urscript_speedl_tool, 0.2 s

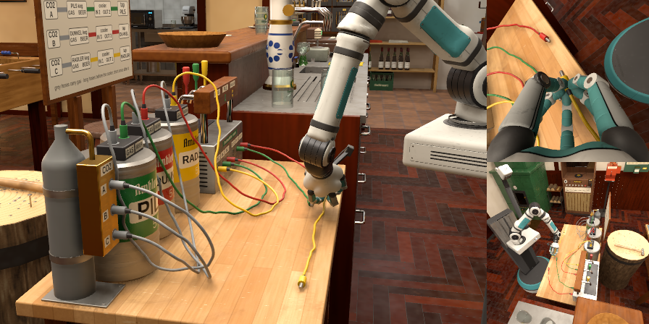R 228 503 1468, 22 68 70, -21 73 -65, 10, tips 0 -12 143, 11 -4 143, 9 9 144, -9 10 144, -12 -4 143. Base. Camera 547, 0 27 96, 100 0 0

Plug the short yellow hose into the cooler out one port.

speedl(in_tool([0.002, -0.069, -0.064, 0.00, 0.00, 0.00]), a=5)
rq_move(255)
set_thumb([0.000, 0.000, 0.000])
set_index([0.000, 0.000, 0.000])
set_middle([0.000, 0.000, 0.000])
set_ring([0.000, 0.000, 0.000])
set_little([0.000, 0.000, 0.000])
set_base([0.000, 0.000, 0.00])
